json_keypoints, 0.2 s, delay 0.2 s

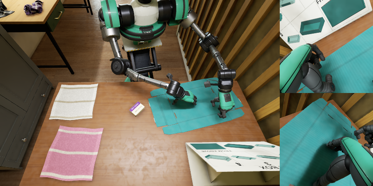R 532 124 16, 1 2 -100, 4 100 2, 96, tips 15 -12 123, 21 106 124, 4 106 125, -13 107 122, -28 104 102. L 648 262 51, -3 -1 -100, -100 1 3, 25, tips 17 -19 106, 16 -75 108, 6 -44 74, -10 -40 66, -21 -39 60. Base. Camera 884 -240 774, -53 13 -84, 25 97 0
{"right": {"points": [530.8, 122.1, 135.9, 529.4, 66.3, 14.8, 534.0, 182.2, 16.9], "thumb": [15.0, -12.5, 122.9], "index": [21.1, 105.7, 124.2], "middle": [3.9, 106.4, 125.3], "ring": [-12.5, 106.7, 121.6], "little": [-28.1, 104.4, 102.2]}, "left": {"points": [652.0, 263.3, 170.8, 625.9, 262.7, 51.6, 670.8, 262.2, 50.2], "thumb": [16.7, -19.2, 106.4], "index": [16.5, -74.7, 107.9], "middle": [6.1, -43.7, 74.3], "ring": [-9.8, -40.2, 66.4], "little": [-21.3, -39.1, 59.9]}, "base": [0.0, 0.0, 0.000]}

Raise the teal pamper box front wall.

{"right": {"points": [533.3, 122.9, 128.3, 530.6, 63.5, 9.0, 536.4, 179.4, 7.6], "thumb": [14.9, -12.0, 123.1], "index": [21.1, 105.6, 124.3], "middle": [1.0, 101.4, 126.9]}, "left": {"points": [563.3, 269.3, 181.1, 551.5, 267.9, 59.7, 595.9, 266.1, 63.6], "thumb": [16.6, -19.2, 106.4], "index": [16.5, -74.7, 108.0], "middle": [6.1, -43.8, 74.3], "ring": [-9.8, -40.2, 66.5], "little": [-20.5, -39.1, 59.5]}, "base": [0.1, 0.0, 0.000]}
